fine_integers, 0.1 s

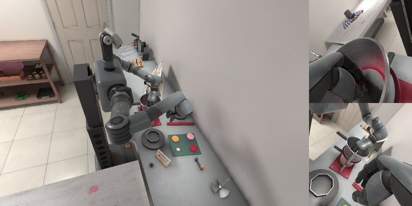R 357 -311 297, 0 0 -100, 9 100 0, 18, tips 17 30 123, 25 64 124, 6 64 124, -14 64 121. L 332 -10 129, 1 -2 -100, 52 85 -1, 4, tips 18 -35 123, 24 -57 125, 6 -55 124, -13 -50 121. Base. Camera -8 -861 1023, 30 67 -68, 94 -34 8
35706,-31067,29700,1445,31362,-46,1767,1695,2970,12342,2504,6384,12443,560,6391,12412,-1415,6448,12085,33228,-990,12914,8482,30110,-263,400,1784,-3534,12312,2437,-5686,12470,560,-5483,12401,-1287,-5037,12099,0,0,0

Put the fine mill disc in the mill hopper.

35694,-31057,29705,1446,31361,-47,1767,1703,2964,12344,2472,6451,12454,560,6383,12413,-1364,6393,12093,33218,-991,12956,8484,30107,-261,0,1990,-4838,11859,2386,-4823,12162,560,-5004,12125,-1247,-5102,12095,-1,0,-2
